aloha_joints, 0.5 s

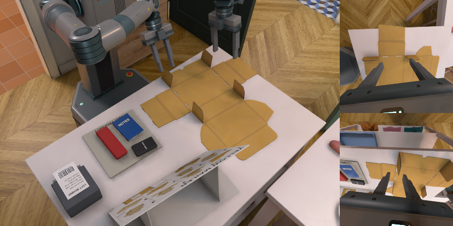R joints 107 17 -92 128 78 -97 119, 521 -25 108, 50 -7 -86, 16 99 1, 45. L joints 115 38 -102 102 96 -81 -26, 655 191 147, 27 -2 -96, 96 2 26, 95. Torso joints 553. Base. Camera 1187 -677 1021, -42 43 -80, 69 72 3
[2.000, 0.669, -1.778, 1.788, 1.679, -1.416, -0.455, 0.74, 1.867, 0.295, -1.609, 2.235, 1.357, -1.690, 2.085, 0.35, 0.553, 0.000, 0.000, 0.000]

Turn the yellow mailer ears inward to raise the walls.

[2.008, 0.711, -1.764, 1.881, 1.658, -1.395, -0.576, 0.74, 1.867, 0.241, -1.634, 2.310, 1.326, -1.731, 2.203, 0.35, 0.554, 0.000, 0.000, 0.000]
